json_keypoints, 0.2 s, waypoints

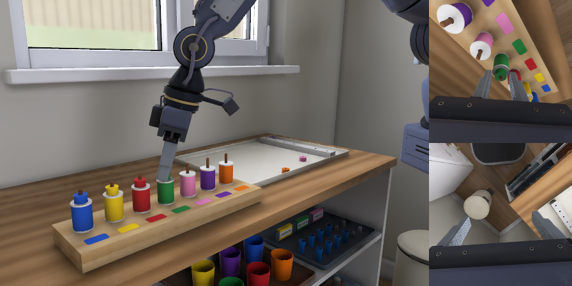R 377 -10 292, 0 0 -100, 0 100 0, 110. L 86 709 94, 1 26 -97, -100 6 0, 31. Base. Camera -527 665 289, 97 -8 -23, -8 -100 0
{"right": {"points": [377.2, -9.4, 411.6, 377.0, -74.6, 291.7, 377.0, 55.4, 291.5]}, "left": {"points": [84.3, 677.7, 209.9, 60.5, 710.2, 93.9, 111.7, 707.1, 93.9]}, "base": [0.0, 0.0, 0.000]}

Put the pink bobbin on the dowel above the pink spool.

{"right": {"points": [376.8, -8.9, 411.9, 376.7, -74.0, 291.9, 376.7, 56.0, 291.8]}, "left": {"points": [85.1, 677.3, 229.8, 60.5, 709.8, 114.0, 111.7, 707.4, 113.8]}, "base": [0.2, 0.0, -0.001]}
